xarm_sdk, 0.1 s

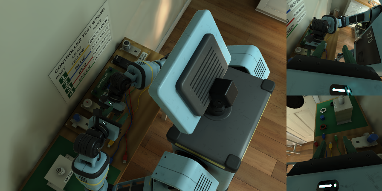R 415 164 141, -4 80 -59, 100 4 -2, 55. L 339 146 347, 1 -84 -54, -100 -6 8, 56. Base. Camera 73 425 1421, 19 -34 -92, -87 -50 1
right.set_servo_cartesian([415.0, 164.3, 140.6, -178.5, -53.7, 91.3])
right.set_gripper_position(426)
left.set_servo_cartesian([339.1, 145.7, 346.8, 171.9, -57.3, -79.8])
left.set_gripper_position(433)
base.move(0.0, 0.0, 0.0)

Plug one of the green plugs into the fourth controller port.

right.set_servo_cartesian([419.7, 204.0, 104.5, -178.6, -54.0, 91.1])
left.set_servo_cartesian([324.6, 157.0, 363.7, 179.0, -58.3, -88.3])
base.move(0.1, -0.1, 0.0)
